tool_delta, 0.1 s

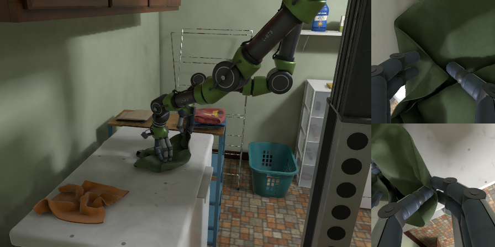R 5 549 1302, -6 100 -7, 67 9 74, 0, tips 0 -7 146, 12 4 146, -12 6 148. L -82 617 1189, 18 94 -29, -51 35 79, 37, tips 0 27 146, 12 -27 147, -12 -27 147. Base. Camera 1496, 1 36 93, 100 -2 0

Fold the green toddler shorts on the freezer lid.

R500500500t500524487i500483491m500480490 L500499501500500500490t500494500i500505500m500506500 B500500500
